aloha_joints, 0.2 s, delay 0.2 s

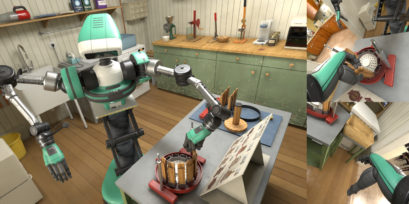R joints 25 116 -48 135 -118 20 -141, 367 -346 136, 0 -1 -100, 96 26 0, 96, tips 15 -12 123, 21 105 125, 4 106 125, -12 107 122, -28 104 102. L joints 97 32 -104 42 137 -89 -105, 582 235 169, 1 -1 -100, 35 94 0, 23, tips 15 -28 125, 24 -66 125, 6 -66 126, -10 -40 66, -22 -39 59. Torso joints 258. Base. Camera 1110 -140 808, -81 30 -50, 41 91 -10
[1.689, 0.562, -1.822, 0.740, 2.395, -1.547, -1.831, 0.24, 0.015, -0.028, 0.125, 0.024, -0.066, 0.125, 0.006, -0.066, 0.126, -0.010, -0.040, 0.066, -0.022, -0.039, 0.059, 0.429, 2.027, -0.836, 2.355, -2.068, 0.342, -2.467, 1.00, 0.015, -0.012, 0.123, 0.021, 0.105, 0.125, 0.004, 0.106, 0.125, -0.012, 0.107, 0.122, -0.028, 0.104, 0.102, 0.258, 0.000, 0.000, 0.000]

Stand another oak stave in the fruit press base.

[1.798, 0.777, -1.871, 0.944, 2.425, -1.491, -1.685, 0.25, 0.015, -0.027, 0.125, 0.024, -0.066, 0.125, 0.006, -0.066, 0.126, -0.010, -0.041, 0.065, -0.021, -0.039, 0.060, 0.433, 2.022, -0.840, 2.357, -2.080, 0.348, -2.459, 1.00, 0.015, -0.012, 0.123, 0.021, 0.105, 0.125, 0.004, 0.106, 0.125, -0.013, 0.107, 0.122, -0.028, 0.104, 0.102, 0.259, 0.000, 0.000, 0.000]
